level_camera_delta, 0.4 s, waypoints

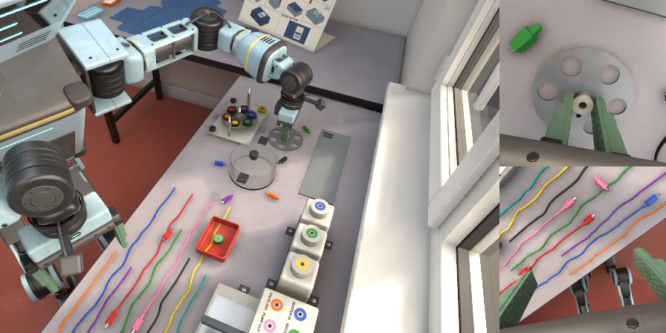R -237 533 270, 0 100 0, -74 0 -67, 110. L 158 714 814, 0 100 0, -36 0 -93, 22. Base. Camera 732, 4 73 68, 100 -6 0

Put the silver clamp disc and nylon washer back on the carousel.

R500500501500500500500 L500486500500500500478 B500500500
